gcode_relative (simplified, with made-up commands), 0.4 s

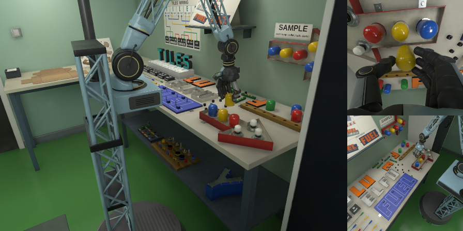R 606 -27 158, 14 4 -99, -2 100 3, 50, tips 0 -36 176, 30 30 178, 0 38 179, -30 31 177. Camera -162 -1074 630, 34 84 -42, 92 -39 -4

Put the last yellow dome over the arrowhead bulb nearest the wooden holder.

G91 G1 X11.7 Y-94.4 Z-0.1 A0.0 B0.1 C-8.5 S35.3
M100 (thumb) 0.0 1.5 0.1
M100 (index) 0.0 -1.1 0.1
M100 (middle) 0.0 -1.9 -0.8
M100 (ring) 0.0 -0.8 0.2
